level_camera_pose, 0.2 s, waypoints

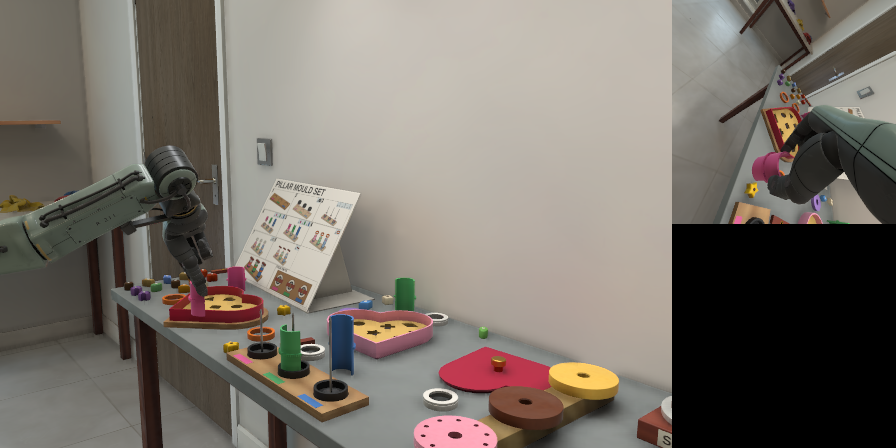R -266 316 1151, 29 95 13, -38 -1 92, 24, tips 20 25 148, 20 84 150, 8 53 80, -13 50 71. Base. Camera 1262, 0 17 98, 100 1 0
R433579538529595513462499592024t500500500i500500500m500500500r500500500 B500500500

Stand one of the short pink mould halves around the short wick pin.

R445583533528595514454500589009t500506499i500495499m500500501
